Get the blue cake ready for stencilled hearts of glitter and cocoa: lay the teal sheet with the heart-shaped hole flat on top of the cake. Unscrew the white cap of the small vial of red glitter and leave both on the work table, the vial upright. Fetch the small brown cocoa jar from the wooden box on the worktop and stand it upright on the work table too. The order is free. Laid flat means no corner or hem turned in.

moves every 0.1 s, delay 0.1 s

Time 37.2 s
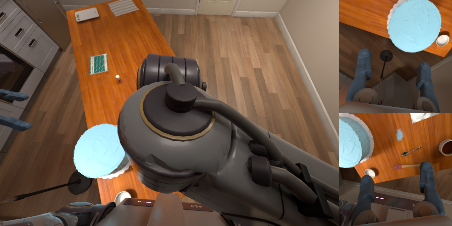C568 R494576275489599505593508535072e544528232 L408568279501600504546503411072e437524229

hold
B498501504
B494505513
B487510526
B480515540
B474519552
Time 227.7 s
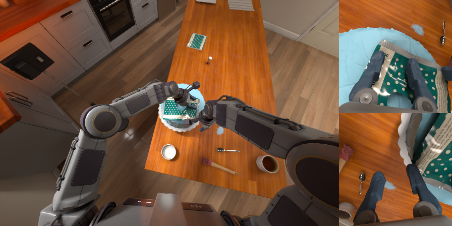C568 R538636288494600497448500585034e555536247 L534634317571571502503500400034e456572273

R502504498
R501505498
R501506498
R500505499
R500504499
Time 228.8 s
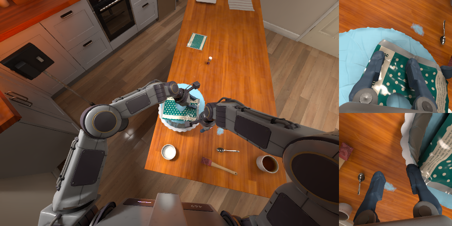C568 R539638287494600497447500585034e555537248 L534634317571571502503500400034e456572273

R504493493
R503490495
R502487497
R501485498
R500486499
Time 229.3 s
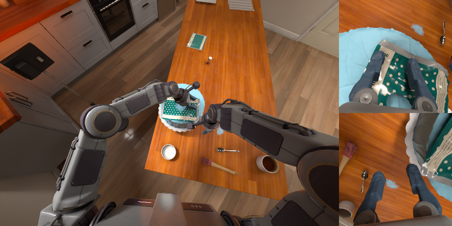C568 R541634285494600497447499585034e556534244 L534634317571571502503500400034e456572273

R500490499
hold
hold
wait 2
L500500500
L501500504
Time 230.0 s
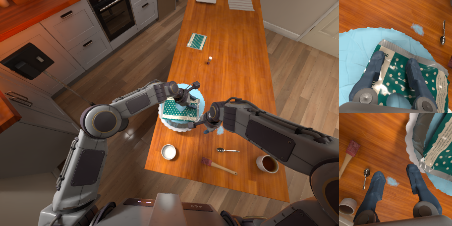C568 R541631284494600497447500585034e557532242 L534634317571571502503500400034e456572273

R500500501 L502500508
R499499508 L504500512
R499498515 L504500514
R498498520 L504500514
R498498522 L504500514
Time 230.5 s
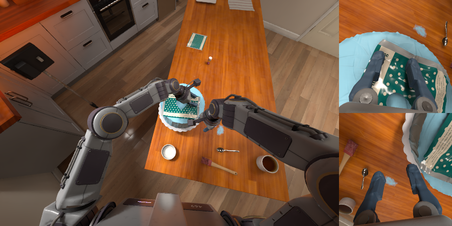C568 R540630289494600496447500585034e556534244 L536634322570571502503500400034e460576273

R498498522500501500500 L504500513
R499498522 L504500512
R499499522 L503501508
R498501521500501500500
R499504514
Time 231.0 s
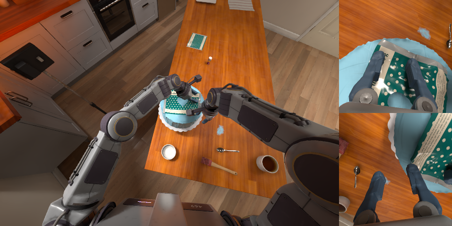C568 R539630299494600496448500585034e555538249 L537634326570571502503500400034e464582272

R499507508 L500501501
R500510502
R500511500
R500511500
R500510500
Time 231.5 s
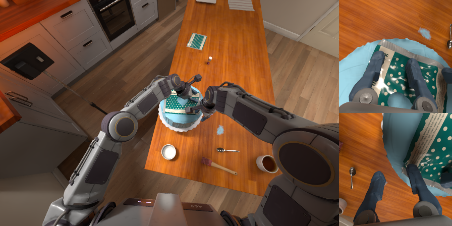C568 R539634300494600496448500585034e554541252 L537634327571571502503500400034e465582272

R501508498
R503504496
R504501494
R504501493
R503501493
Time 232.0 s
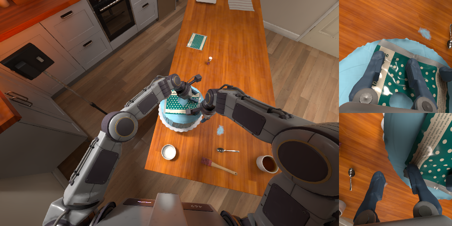C568 R540635299494600497448500585035e555541252 L537634327571571502503500400034e465582272

R503501494
R504501494
R504501494
R504501493
R503501493
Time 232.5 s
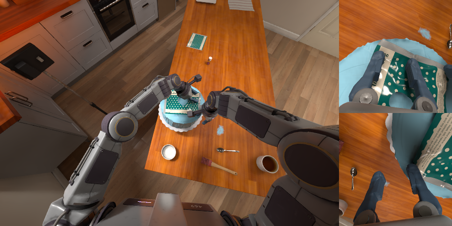C568 R542635297494600497448500585035e556540251 L537634327571571502503500400034e465582272

R504500493
R504499493
R503493495
R502486496
R502482496
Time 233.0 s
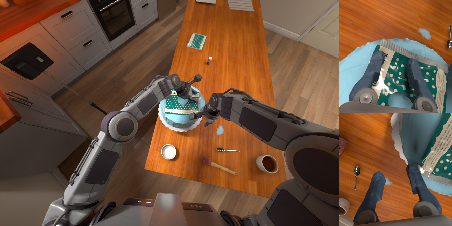C568 R543632294494600496448500585034e557537249 L537634327571571502503500400034e465582272

R502481496
R502487497
hold
hold
R500500500
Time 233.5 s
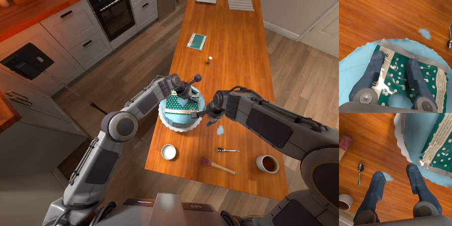C568 R544628293494600496448500585034e558535245 L537634327571571502503500400034e465582272

hold
L500500500
R502497497499505504500 L500495500
R504493493498509508500 L500489499
R506490490497513511500 L499483499
R506490490496514511500 L495480499
R505490490496514511500 L486476498
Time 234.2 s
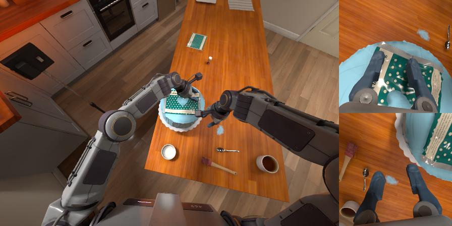C568 R545625290483598495460498591034e566534243 L536630327571571502503501400034e463578272

R506490490496514512500 L477472495
R506490490496514512500 L470470494
R506490490496514512500 L469471493
R506490490495514511500 L478479495
R506490491496513511500 L489489497499501500500
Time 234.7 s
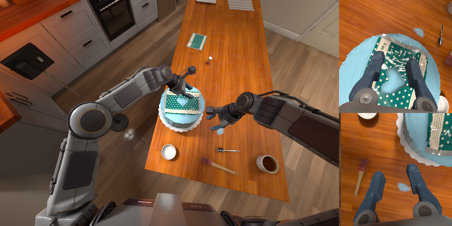C568 R548621286465593495481498598034e579534237 L525618324571571503503501400034e450565272

R504493494497509508500
hold
R500499499
hold
hold
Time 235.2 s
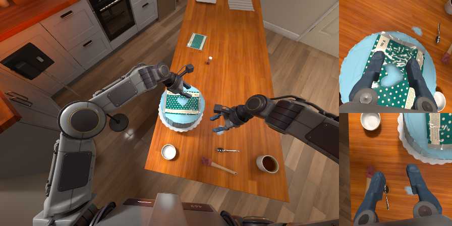C568 R549619284458590495489500599034e584535234 L525617324571571502502500400034e450565272

R498501503502494496508 L492502494500497498538
R496503506503488493500 L483503487501494497500
R494504508504484491500 L476503481501492496500e463481492
R493504508505482491500 L474503478501492496500e463482490
R494503509505482491500 L475503478500493495500e465486490
R494503509505482491500 L475503478500493495500
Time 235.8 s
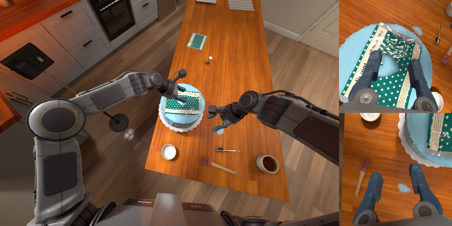C568 R547620287469595493469497595042e575533238 L517618317573567510512501401050e436558268

R494503509505482491500 L475504479500492496500
R494504509505482491500 L476504478500492496500
R494504509505482491500 L476504478500492496500
R494504509505482490500 L475504479501493496500
R494503509505482490500 L475504479501493496500
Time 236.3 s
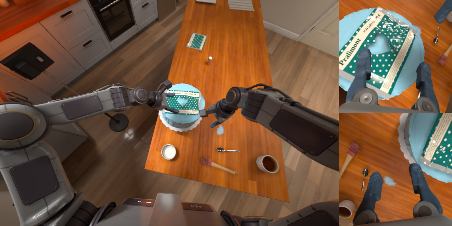C568 R545622291483598494444496583042e563532242 L506620308576562519524501403072e421555263

R494503509505482490500 L475503479501493495500
R494503510505482491500 L476503479500492495500
R494503509505483492500 L477503480500492496500
R496502507504488494500 L484503486
R498501503 L492502493500498499500
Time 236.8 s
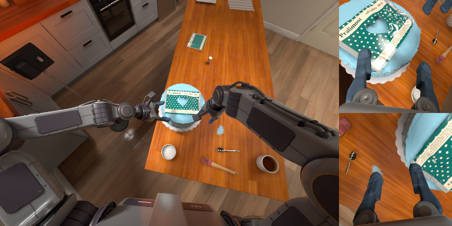C568 R542623295498600499424499565042e552533243 L496621299577556529535500406072e409556256

hold
hold
hold
hold
B503501498
B508503496
